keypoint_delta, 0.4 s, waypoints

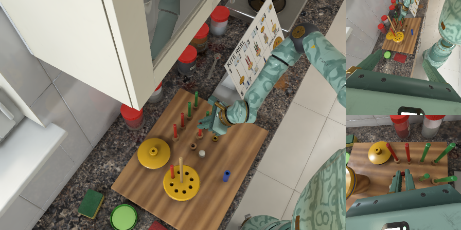R 68 1159 575, -64 75 16, 25 1 97, 11. L 33 814 -38, 4 67 74, 83 39 -39, 110. Camera 1325, -3 88 47, 100 3 0

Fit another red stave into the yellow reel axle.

R500485500503500510498500490 L500500500
